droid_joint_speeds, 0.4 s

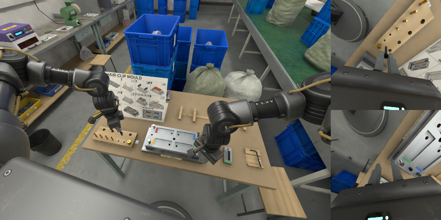R joints 91 7 -117 114 -65 -10 51, 397 -75 152, 0 -1 -100, 59 80 -1, 28. L joints 94 54 -120 117 -65 -9 97, 422 369 165, 1 0 -100, 80 60 0, 12. Torso joints 863. Base. Camera 123 24 756, 63 19 -75, 29 -96 0

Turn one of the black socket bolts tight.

[0.13, -0.08, -0.06, -0.44, 0.12, 0.31, -0.98, 0.74, 0.10, -0.53, 0.15, -0.03, -0.11, 0.18, 0.80, 1.00, -0.009, 0.000, 0.000, 0.000]
